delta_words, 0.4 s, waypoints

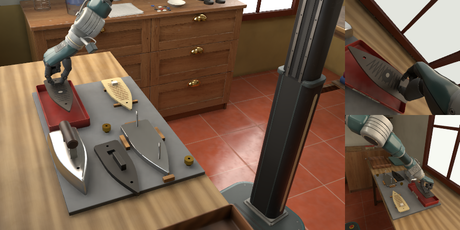R -343 585 1048, -10 99 13, -91 -4 -41, 3, tips 13 38 123, 15 65 125, 7 46 62, -10 43 56, -22 42 50. Base. Camera 669, 3 55 83, 100 -5 0

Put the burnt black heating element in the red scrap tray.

R left 5 down 37 away 2 tipaway 0 close 3t508541475i511452470m500500500r500500500l500500500 B500500500
